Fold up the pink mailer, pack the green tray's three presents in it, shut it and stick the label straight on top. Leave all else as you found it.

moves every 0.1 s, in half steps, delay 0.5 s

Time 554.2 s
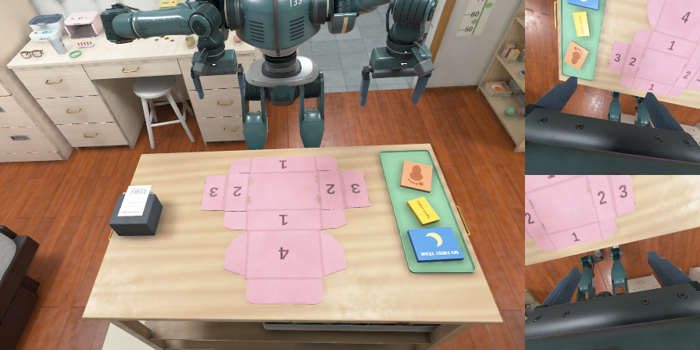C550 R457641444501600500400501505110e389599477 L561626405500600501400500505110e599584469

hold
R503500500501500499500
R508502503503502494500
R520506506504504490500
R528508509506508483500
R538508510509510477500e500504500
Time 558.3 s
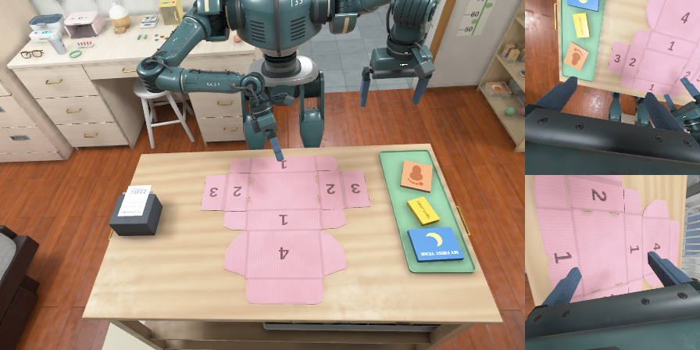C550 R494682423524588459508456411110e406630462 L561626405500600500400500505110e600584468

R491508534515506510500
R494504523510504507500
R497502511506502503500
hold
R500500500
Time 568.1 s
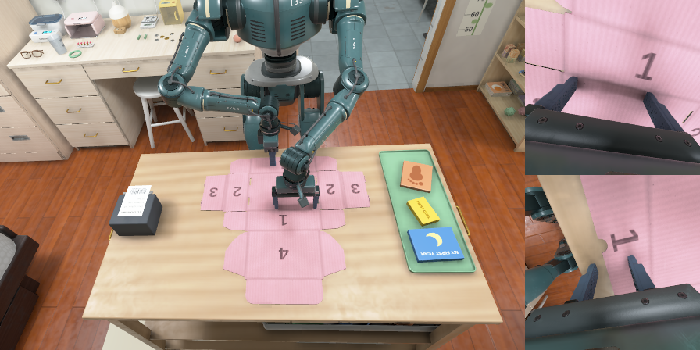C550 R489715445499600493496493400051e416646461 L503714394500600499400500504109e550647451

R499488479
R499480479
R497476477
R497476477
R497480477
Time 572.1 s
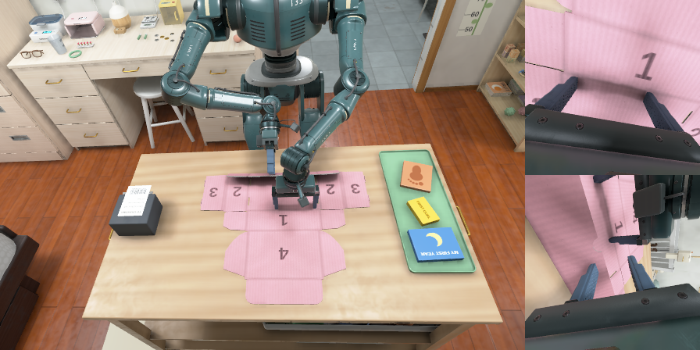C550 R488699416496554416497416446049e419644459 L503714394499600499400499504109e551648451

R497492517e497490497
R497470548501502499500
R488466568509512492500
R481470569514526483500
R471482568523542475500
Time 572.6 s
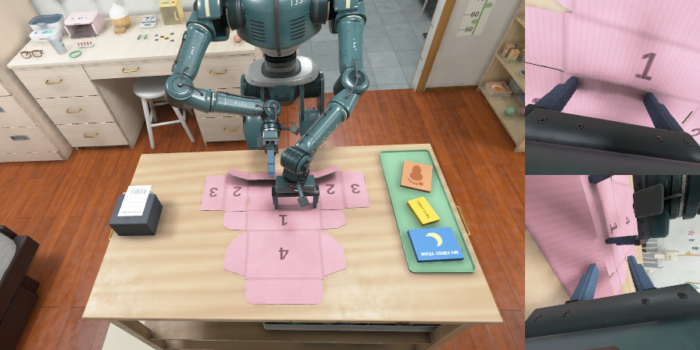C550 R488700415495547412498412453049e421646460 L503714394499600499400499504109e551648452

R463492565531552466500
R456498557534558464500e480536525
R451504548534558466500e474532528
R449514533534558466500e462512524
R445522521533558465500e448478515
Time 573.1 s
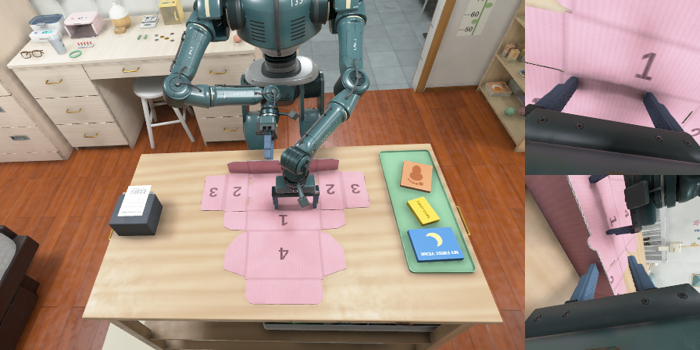C550 R486693428491552415488415449050e419646460 L503714394499600499400499504109e551648451

R443524511533558465500e435452511
R443524508534556464500e430454523
R443524508534558464500e426478542
R443528508534558464500e430498557
R443540499534556464500e436504563
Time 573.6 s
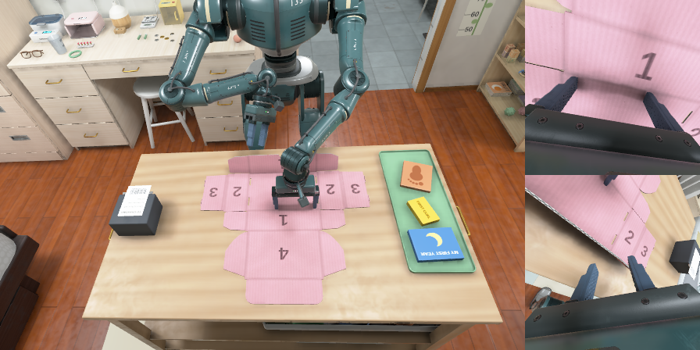C550 R474693443475579444437443447050e413654467 L503714394499600499400499504109e551648452

R445548489531554466500
R465534490519534479500
hold
hold
R500502497
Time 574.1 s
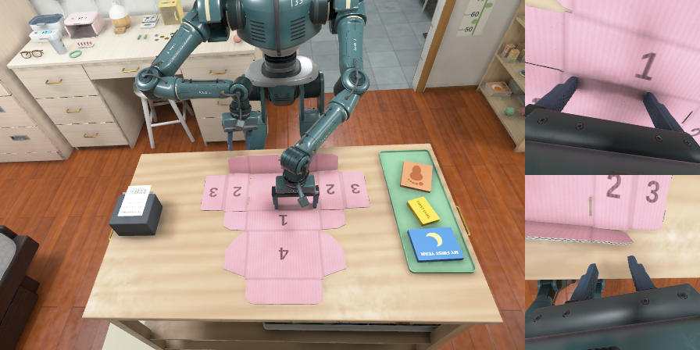C550 R459699446486598484404483480050e394647476 L503714394499600499400499504109e551648451

hold
hold
R499504496
hold
R500504494
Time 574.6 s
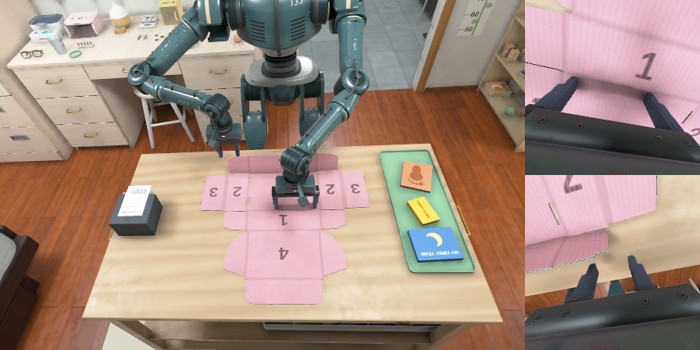C550 R451705445500600500400500505050e387648484 L503714394499600499400499504109e551648451

hold
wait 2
R497510489
R495518477
R486514463
R477506450
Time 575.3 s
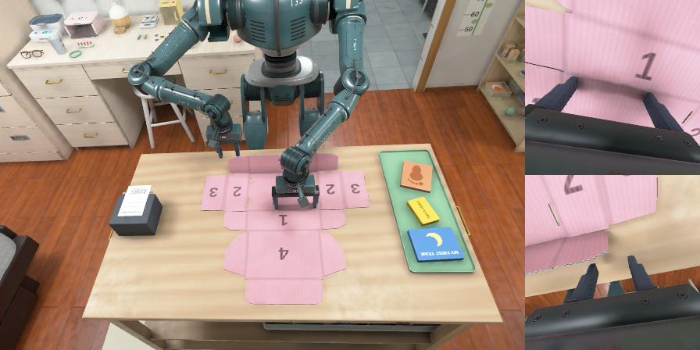C550 R451706444500600500400500504050e387648484 L503714394499600499400499504109e551648451

R481502443
R494502445
R508504445500500494500
R520504446500500489500
R534502452499500487500
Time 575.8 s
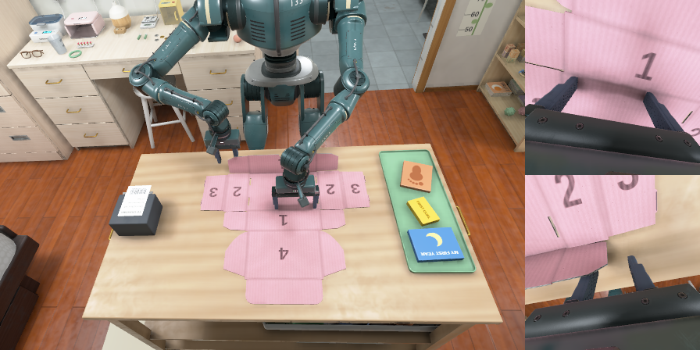C550 R449708439500600500400500504050e388648483 L503714394499600499400499504109e551648451

R544502459497500486500
R551504472499500484500
R551504484500500486500
R550504493500500486500
R547504502500502486500
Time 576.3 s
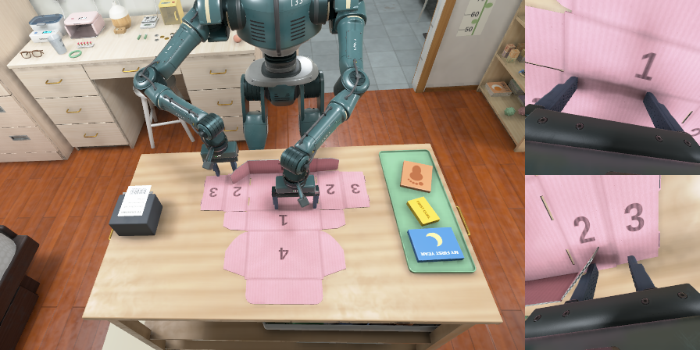C550 R450708425505600501400505504050e393649478 L503714394499600499400499504109e551648451

R544506513500500486500e503508503
R538504516499500487500
R521504510500500492500
hold
hold
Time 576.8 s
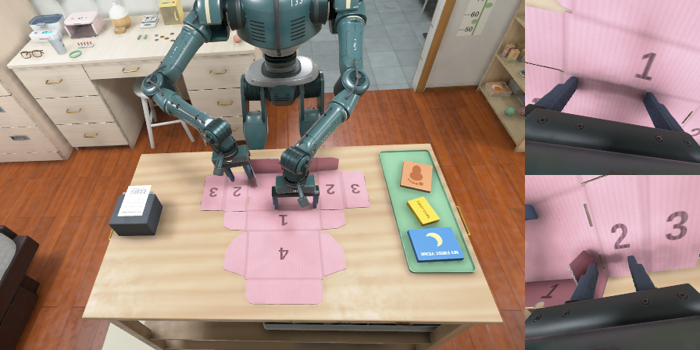C550 R463708421518598500402518504049e400652474 L503714394499600499400499504109e551648451

hold
R493464493501500513500
R487426487501500524500
R490416476500500528500
R495438466503500525500 L506524509
R501468449503500520500 L530494510
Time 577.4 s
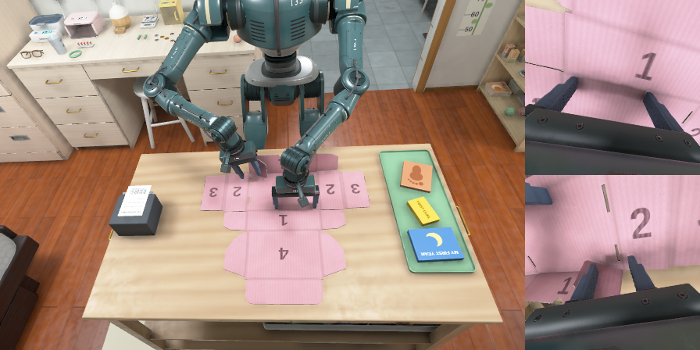C550 R470708424526597499403526504050e400653474 L503714394499600499400499504109e551648451

R511496436501500513500 L558458516
R522520442500500508500 L577432531
R532538455499500507500 L583430553500500500500e629484511
R540558469 L587440569
R546566478 L590444577
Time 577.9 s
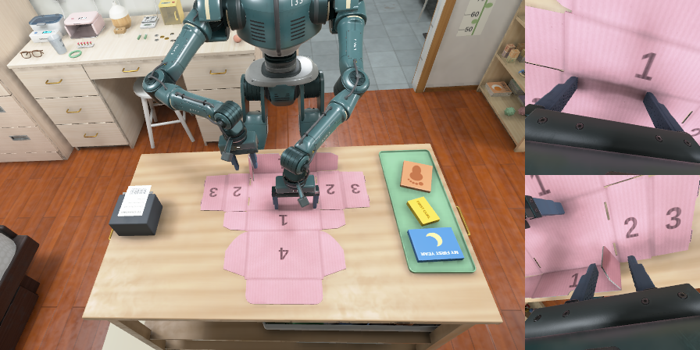C550 R468693420508600500400508504050e405645466 L503714394499600499400499504109e551648451

R537564486 L590446583
R526556492e533516499 L590450586
R513546496 L581466591
R504540499 L571486598
R500536500 L557514601
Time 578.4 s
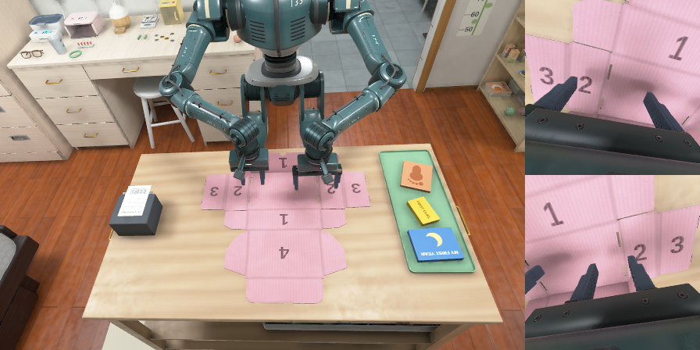C550 R475699406500600501400500504050e421644459 L522700404500600500400500504110e580646454

R500534500 L541538591
R500528500 L525568560e535510544
L511584523
L504560504
L501522499
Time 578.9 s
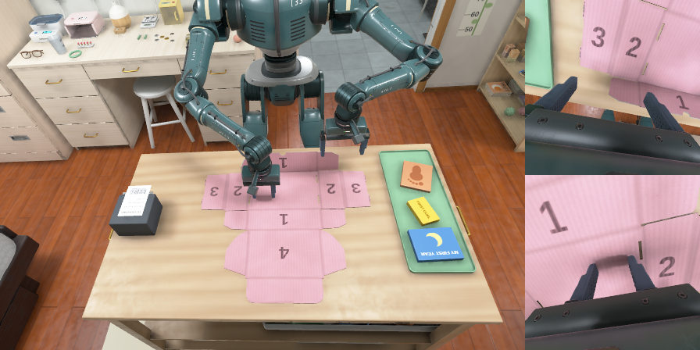C550 R481713404500600501400500504050e430649459 L544690428500600500400500504110e608643469

L500504497
L500502497500500500500
hold
L500502494
L502510484
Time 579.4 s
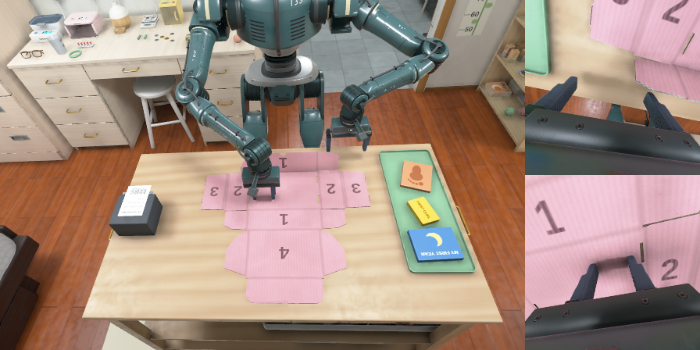C550 R481715404500600500400500504049e430650459 L550705442500600501400500504110e616646479

L507516473500502500500
L515512461
L520506449
L513502445
L502502445
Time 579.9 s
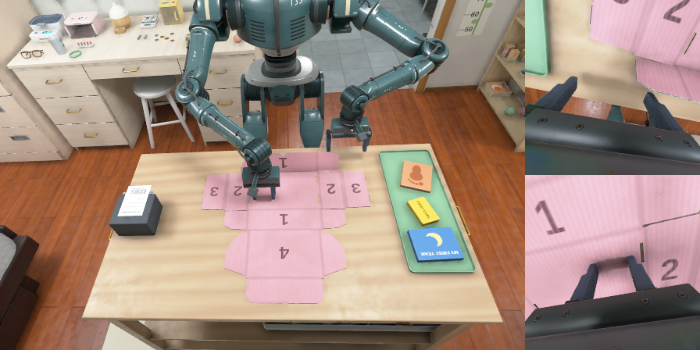C550 R481715404500600500400500504049e430650459 L551706442500600500400500504110e616646479

L488504448500500506500
L475504452500500511500
L461504457500498514500
L449504465500498514500
L447506477501500516500
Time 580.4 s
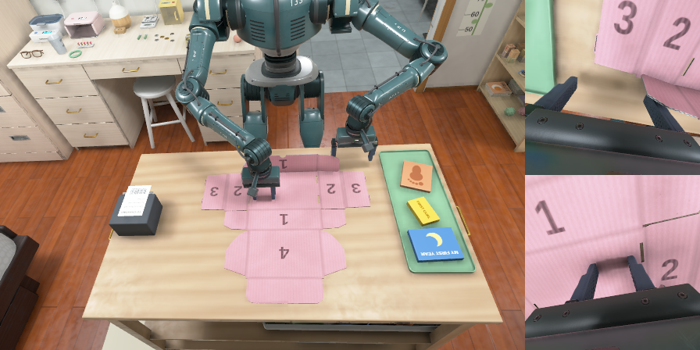C550 R481715404500600500400500504049e430650459 L554708432500600500400500505110e614647477

L449506488501500516500
L451506498501500513500
L452506505501500513500
L456506515500500514500e496508501
L463506519500500514500e503506506
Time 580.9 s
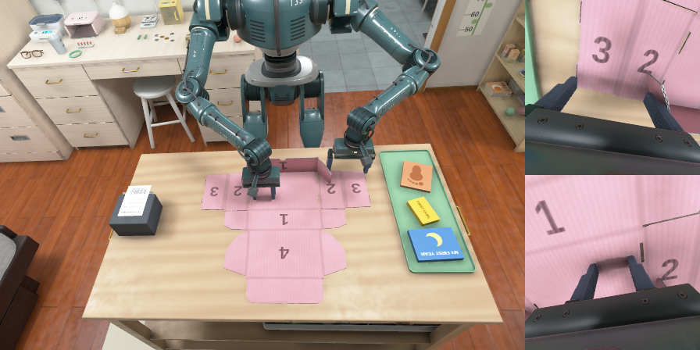C550 R481715404500600500400500504049e430650459 L546708420491600500400491504110e607649471

L480506511
L493504501501500504500
hold
hold
hold
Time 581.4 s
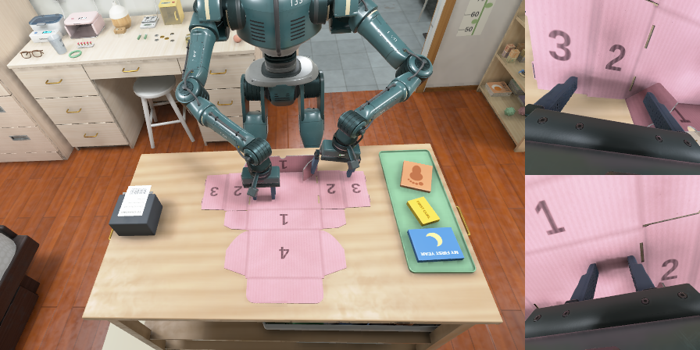C550 R481715404500600500400500504049e430650459 L533709421478598501403478505110e603652469

hold
L499506496
L500506494
L500506494501500499500
hold
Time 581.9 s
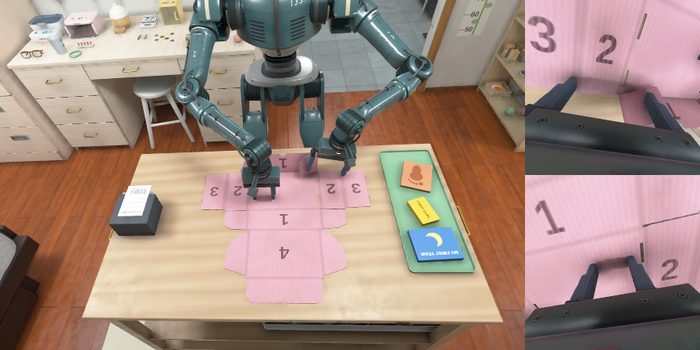C550 R481715404500600500400500504049e430650459 L530709423474597501404474505110e603653470

hold
hold
L506458492500500486460
L512414483499500473460
L512410463499500473460
R499522499 L509440444500500480460
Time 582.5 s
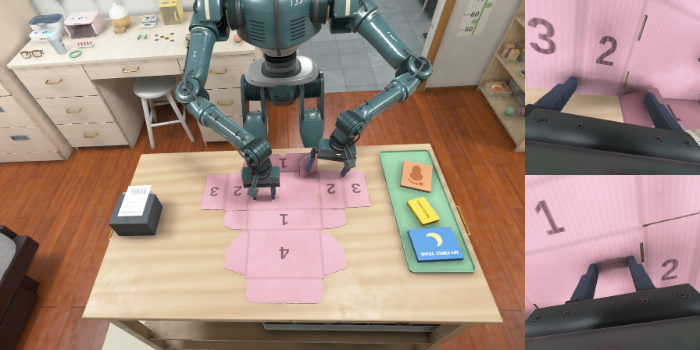C550 R481715404500600500400500504049e430650459 L530709423474597501403474504110e603653470

R490496493 L508474417500500489461
R479468484 L507500398501500496500
R459454470500500497500 L511530400
R442464464500500494500 L515550410499500501500
R424488457499500493500 L519568420497500503500
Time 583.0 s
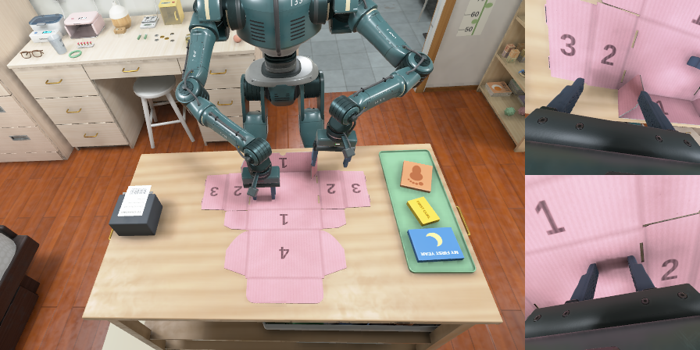C550 R481715404500600500400500504049e430650459 L532694418490599500401490504085e599647464

R413502451499500493500 L519576425500500503500
R414508452500500492500 L515568449499500501500
R426512458500500492500 L509554472
R455520474 L506546489
R480526488 L503540497
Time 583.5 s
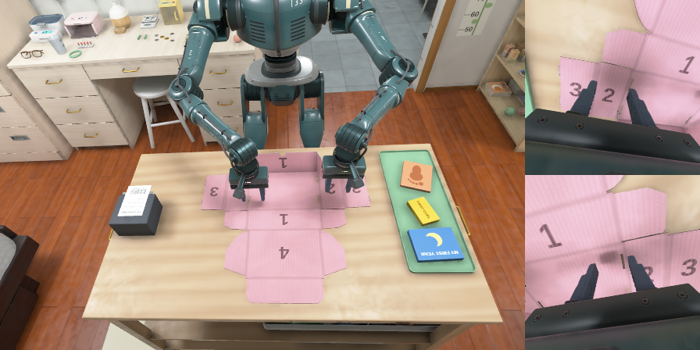C550 R471707398503600501400503504050e426647458 L535699393493600501400493504050e585644455

R494532497 L500524500
R499532499
R501522499
hold
R500510497 L500514500
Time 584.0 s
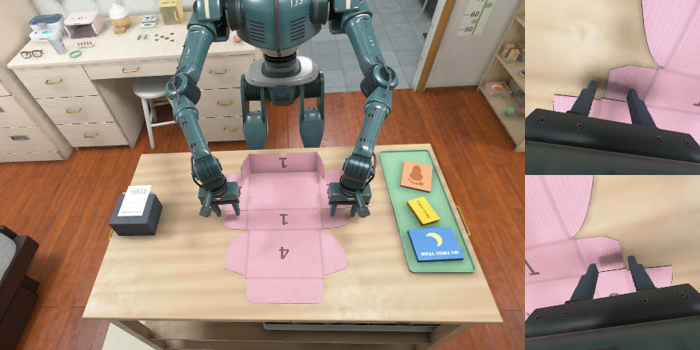C550 R453711388509600501400509504050e424645458 L538714383491600501400491504050e571647452

hold
hold
R513508499 L484510498
R523504497 L472506497
R528504497 L466506497
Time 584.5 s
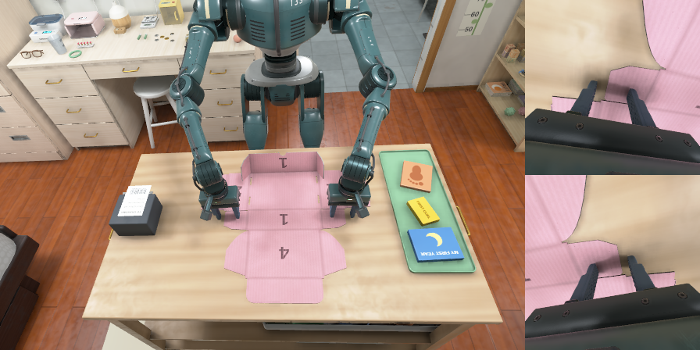C550 R452715388508600500400508504050e427647458 L538714383492600500400492504050e570647452

R521504499 L475504500
R517502500e501494499 L482504501
L486502500
R511498500 L486498500
R511490500 L486492500
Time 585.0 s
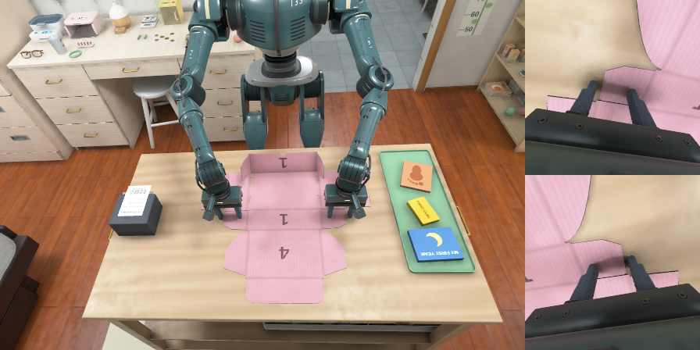C550 R455715387507600500400507504050e428647458 L535714383493600500400493504051e568647451

R514478500 L484480501e507488496
R516468502 L484470501
R520468500 L482468501
R520472500 L482472501
R517482500 L484482501
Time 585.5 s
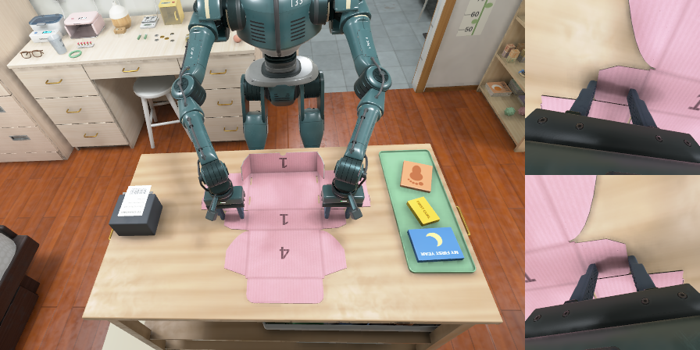C550 R456715387507600500400507505051e429646457 L534714383494600500400494504052e566647451

L487494501
hold
hold
R501518501 L499520501
R493536501 L508536500
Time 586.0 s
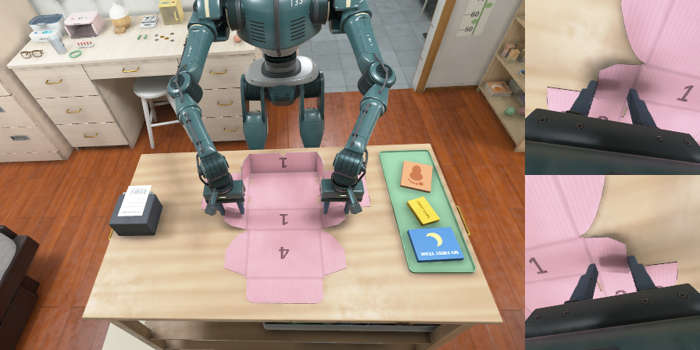C550 R457707387507600500400507505051e427643457 L532707383493600500400493504051e568644450

R487542501 L514542500
R487532501 L511532500
R500518500 L500520503
R516504499 L484504501
R521486499 L479488501
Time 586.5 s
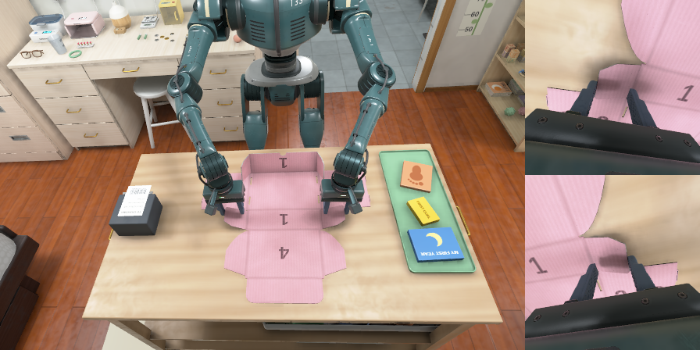C550 R456709388507600500400507504050e427643457 L533709383493600500400493504051e568644450

R516466499 L480468500
R524452499499500493500 L475452500501500510500
R531450500499500484500 L467450501501502516500
R538458499499498479500 L460456502501502521500
R544464499499498476500 L455464502500500525500
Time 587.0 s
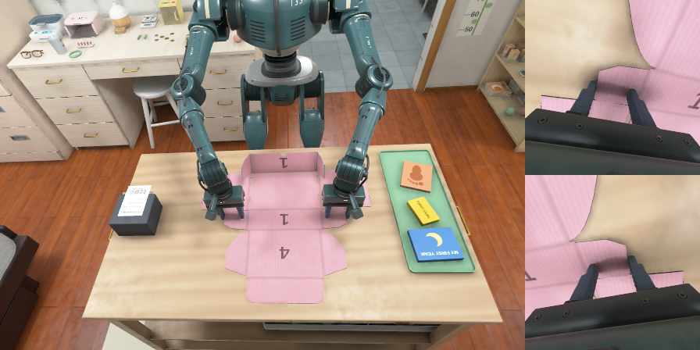C550 R456715388508600500400508504051e428646458 L534714383493600500400493504051e567646451

R550470499499500473500 L452472502501500527500
R552478499500500475500 L448478501503500525500
R554488498499500476500 L443486502501500524500e492502500
R555496496499500476500 L443496502500500523500
R554506498499500479500 L449508502500500523500
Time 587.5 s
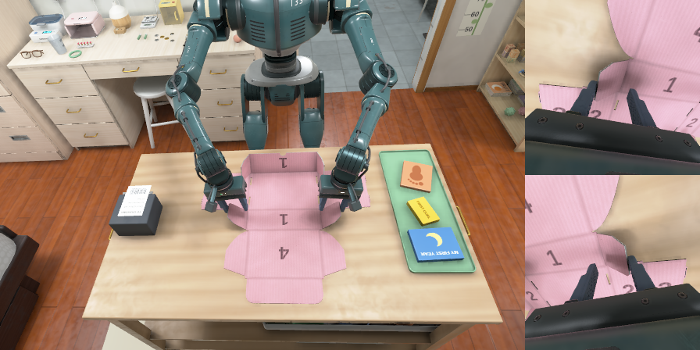C550 R462703387518598499402518504050e425643457 L528703383483598501402483504051e569643451

R551518498500500480500 L449518502501500521500
R545530498499500482500 L455530502503500517500
R537534498499500484500 L462534501500500514500
R520524500 L479524501
R508508500
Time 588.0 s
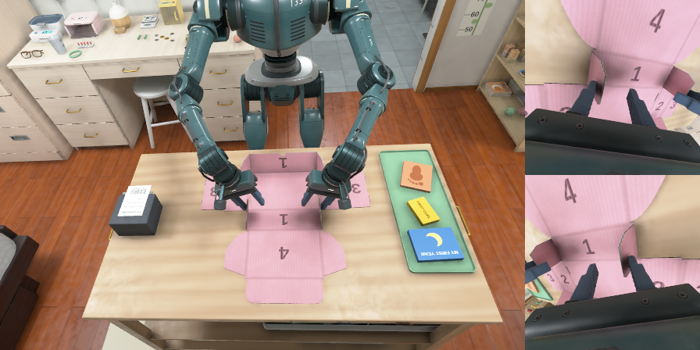C550 R476699387539592499408539504050e427645458 L514699384461592502408461504051e568644451

hold
L500500500
hold
hold
R500498500 L499498501
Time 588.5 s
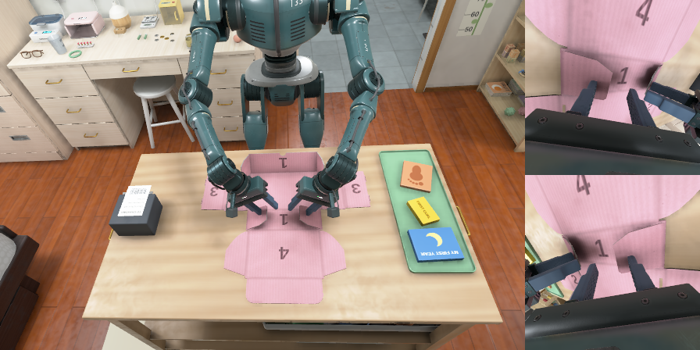C550 R485705386550587498413550504050e433649458 L505705384450587502413450504051e562649452

L500498503
R500498503
hold
hold
R500502500
R489490500500500506500e487488496 L511488500501500496500
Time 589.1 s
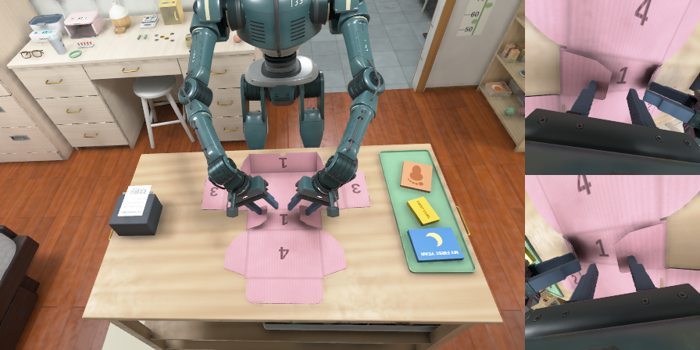C550 R485705386550587498413550504050e433649458 L505705384451587502413451504051e562649452

R462464501501500516500 L537462498500500486500
R438444505501500524500 L561444499499500476500
R428446515501500527500 L573446506497500472500
R422458526501500527500 L582458518499500473500e564472502
R413472540503500525500 L592472531500500475500
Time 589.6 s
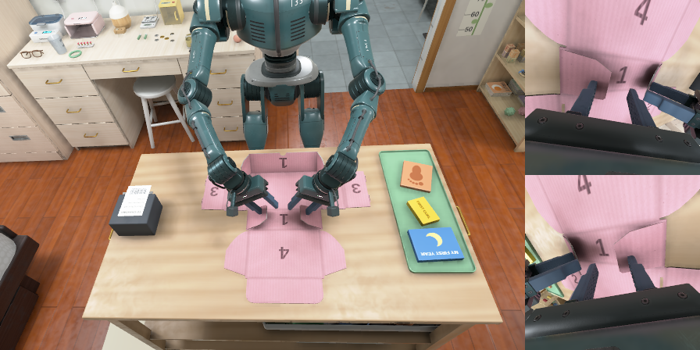C550 R484704387548587498413548504050e431649458 L506704385452587503413452504050e563649452

R410490551503500523500 L596488541500500477500
R410508557503500520500 L594506548500500480500
R417528556501500516500 L587526549500500483500
R423548556501500513500e434510547 L581548549500500486500
R427560557501500510500 L579560549502502490500
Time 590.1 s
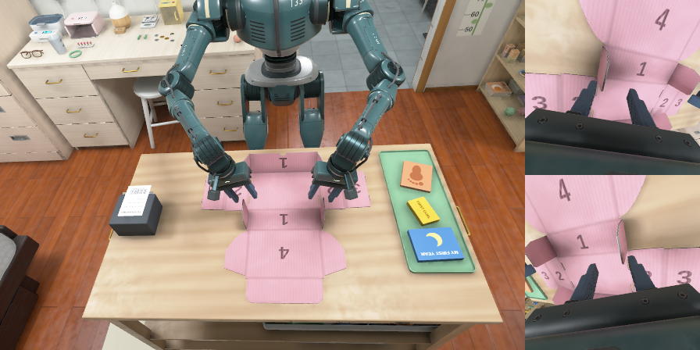C550 R464692392527596499404527504050e416642460 L526692388473596501404473504050e579642452

R429564556501500510500 L577562548500500492500
R440560547501500507500 L565560540500500492500
R464550529501500504500 L539552526
R483542511 L517544512
R494540503 L507540504
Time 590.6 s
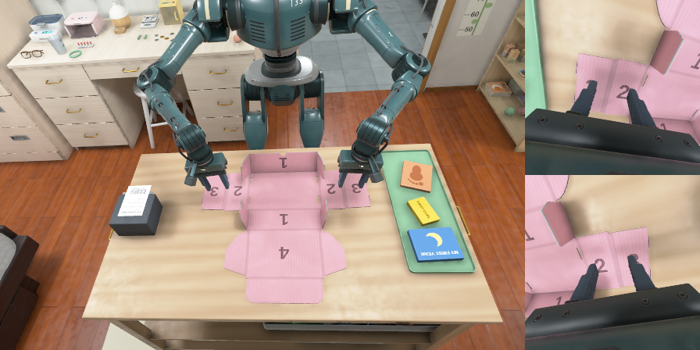C550 R444699406513599499401513505050e400644469 L547699400487599500401487504050e596644460

R500530500 L500528500e496504499
L497514500
L499510499
hold
hold
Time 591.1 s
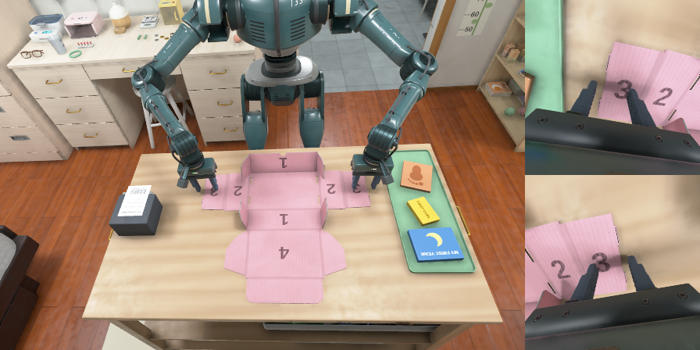C550 R433713414509600500400509505050e391648479 L559713407491600501400491504050e605649469

R511506497 L487506498
R523502495 L476504498
R528500495 L470502498
R520500497 L476502498
R513500499 L480502500
R513498499 L483500500
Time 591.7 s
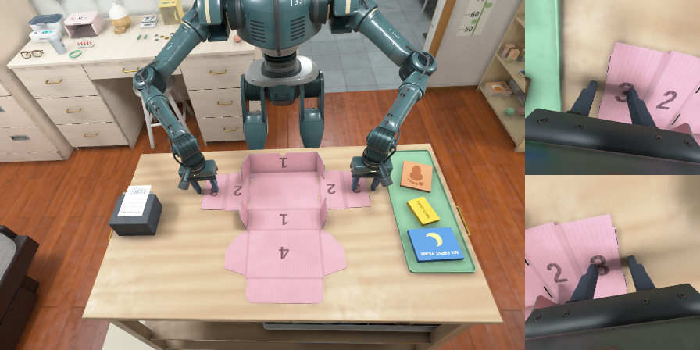C550 R433715414508600500400508505050e392649479 L559715407492600500400492505050e604649469

R513494499 L483496500
R513488499 L483488500
R513474499 L483474500
R517464500 L480462500
R521460499 L477460500
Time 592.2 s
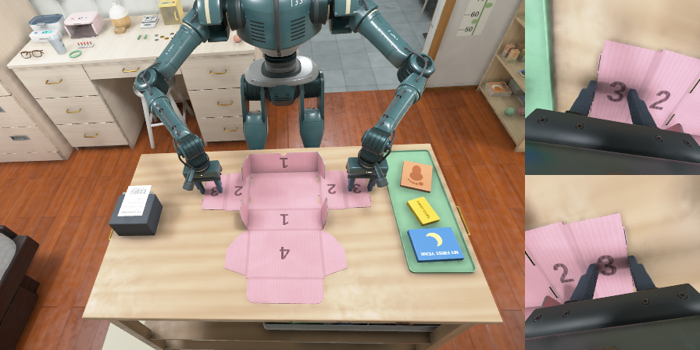C550 R436715413507600500400507505051e394649477 L556715407493600500400493504052e603650468

R525460497 L475462500
R528464497 L472464500
R528470497 L470468501
R521482499 L477480500
R513494499
